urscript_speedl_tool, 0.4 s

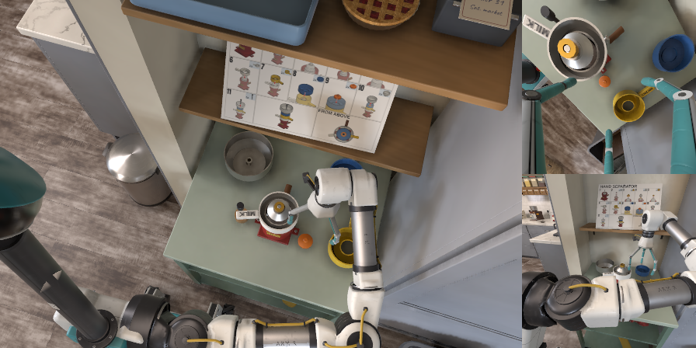R 161 1260 365, -1 100 0, 100 1 6, 141, tips 0 -77 199, 67 39 199, -66 38 199. Base. Camera 1474, 0 93 38, 100 0 0

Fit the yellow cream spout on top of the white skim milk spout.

speedl(in_tool([-0.050, 0.171, 0.146, -0.02, 0.00, 0.90]), a=5)
rq_move(49)
set_thumb([0.000, 0.000, 0.000])
set_index([0.000, 0.000, 0.000])
set_middle([0.000, 0.000, 0.000])
set_base([0.000, 0.000, 0.000])
